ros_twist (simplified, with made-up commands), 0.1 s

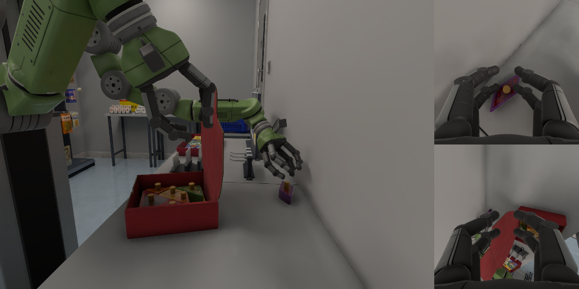R 540 -210 1029, 37 38 -85, -80 -33 -50, 24, tips 18 -20 146, 18 20 147, -18 20 147, -18 -20 146. L 738 123 849, 52 -55 -65, -73 -68 0, 25, tips 18 20 146, 18 -20 146, -18 -20 146, -18 20 146. Base. Camera 654 -579 1083, -19 96 -23, 98 20 1

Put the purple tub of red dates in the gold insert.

right_twist: {linear: {x: 0.000, y: 0.000, z: 0.000}, angular: {x: 0.00, y: 0.00, z: 0.00}}
right_gripper: {position: 0.024}
right_thumb: {thumb_x: 0.000, thumb_y: 0.000, thumb_z: 0.000}
right_index: {index_x: 0.000, index_y: 0.000, index_z: 0.000}
right_middle: {middle_x: 0.000, middle_y: 0.000, middle_z: 0.000}
right_ring: {ring_x: 0.000, ring_y: 0.000, ring_z: 0.000}
left_twist: {linear: {x: 0.002, y: -0.003, z: -0.071}, angular: {x: 0.00, y: 0.00, z: 0.00}}
left_gripper: {position: 0.025}
left_thumb: {thumb_x: 0.000, thumb_y: 0.000, thumb_z: 0.000}
left_index: {index_x: 0.000, index_y: 0.000, index_z: 0.000}
left_middle: {middle_x: 0.000, middle_y: 0.000, middle_z: 0.000}
left_ring: {ring_x: 0.000, ring_y: 0.000, ring_z: 0.000}
cmd_vel: {linear: {x: 0.000, y: 0.000}, angular: {z: 0.00}}
